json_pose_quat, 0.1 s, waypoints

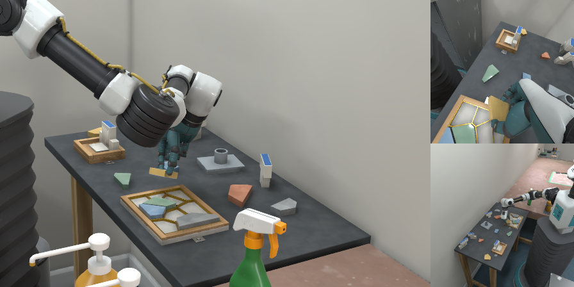R 309 -382 73, -41 3 -91, 68 67 -29, 27, tips 15 17 124, 15 74 125, 6 44 65, -10 42 57, -22 42 52. Camera -1172 -1013 764, 88 30 -36, 34 -94 4
{"arm": {"position": [0.309, -0.382, 0.073], "rotation": [0.197, -0.397, -0.893, 0.073], "gripper": 0.027, "thumb": [0.015, 0.017, 0.124], "index": [0.015, 0.074, 0.125], "middle": [0.006, 0.044, 0.065], "ring": [-0.010, 0.042, 0.057], "little": [-0.022, 0.042, 0.052]}}

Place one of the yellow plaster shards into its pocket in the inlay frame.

{"arm": {"position": [0.291, -0.376, 0.073], "rotation": [0.178, -0.250, -0.950, 0.055], "gripper": 0.012, "thumb": [0.015, 0.024, 0.123], "index": [0.016, 0.066, 0.123], "middle": [0.006, 0.045, 0.065], "little": [-0.021, 0.041, 0.053]}}
